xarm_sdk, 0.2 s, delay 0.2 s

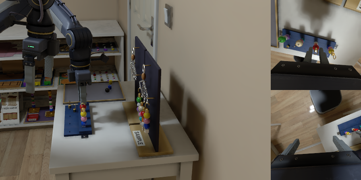R 377 -312 268, -11 2 -99, 30 95 -2, 110. L 485 -55 92, 0 0 -100, 17 -98 -1, 21. Base. Camera 486 -1196 594, 15 91 -38, 99 -16 0
right.set_servo_cartesian([376.7, -311.7, 267.9, -178.9, -6.5, 162.2])
right.set_gripper_position(850)
left.set_servo_cartesian([485.1, -55.5, 91.7, -179.7, 0.2, 10.0])
left.set_gripper_position(162)
base.move(0.0, 0.0, 0.0)

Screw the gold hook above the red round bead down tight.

right.set_servo_cartesian([376.8, -311.7, 267.9, -178.9, -6.5, 162.2])
left.set_servo_cartesian([485.6, -54.9, 92.3, -179.7, -0.1, 59.9])
base.move(0.2, 0.0, 0.0)
